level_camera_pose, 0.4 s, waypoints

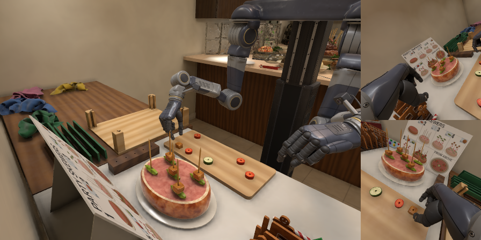R -12 417 742, 23 95 -20, -64 0 -77, 20, tips 15 22 125, 16 71 125, 6 43 74, -10 40 66, -22 39 59. L 263 296 407, -47 88 11, 87 44 21, 18, tips 15 -23 125, 16 -70 126, 6 -44 74, -10 -40 66, -22 -39 59. Base. Camera 489, 0 43 90, 100 -1 0
R497604436523595480436500423020t500500500i500500500m500500500r500500500l500500500 L566574352453588511587544521018t500500500i500500500m500500500r500500500l500500500 B500500500

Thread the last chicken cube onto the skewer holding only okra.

R499615434523595480436500423020 L566574352453588511587544521019t500499500
